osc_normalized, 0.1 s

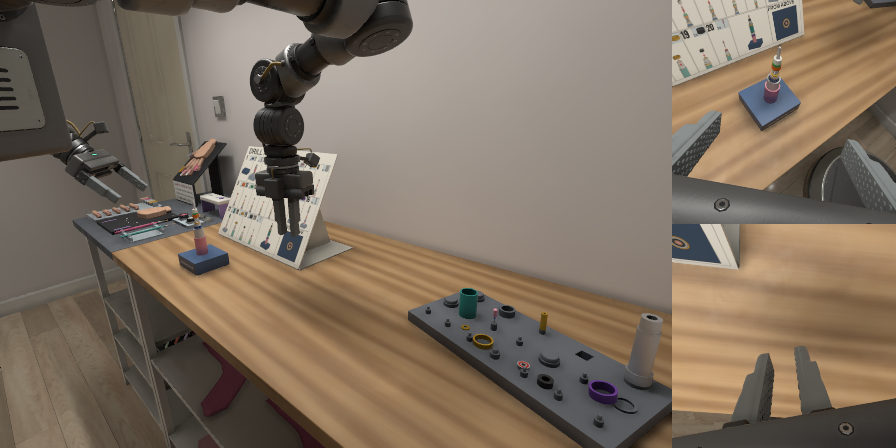R 483 -286 142, 0 0 -100, -27 -96 0, 21. L 542 130 210, 13 -72 -68, -98 -18 0, 110. Camera -221 -543 390, 93 21 -31, 20 -98 -5

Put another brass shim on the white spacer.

[-0.051, -0.126, -0.038, 0.000, 0.002, -0.069, 0.62, 0.000, 0.000, 0.000, 0.000, 0.000, 0.000, -1.00]
